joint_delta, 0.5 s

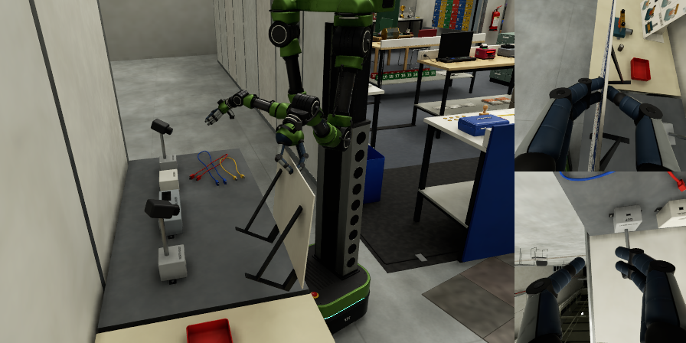R joints 62 -18 119 -8 -38 -105, 348 -586 232, 76 -31 -57, 37 93 0, 44, tips 0 -31 145, 12 29 147, -12 29 147. L joints 24 11 122 6 -71 122, 567 500 388, 30 64 -71, 94 -33 10, 0, tips 0 13 142, 12 -2 144, -12 -3 144. Torso joints 816. Base. Camera 1236 1375 899, -47 -77 -42, -84 53 -3

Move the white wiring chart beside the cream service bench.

R502500500502500498501t500501500i500501500m500501500 L562566405559528447500t500476486i500519489m500521488
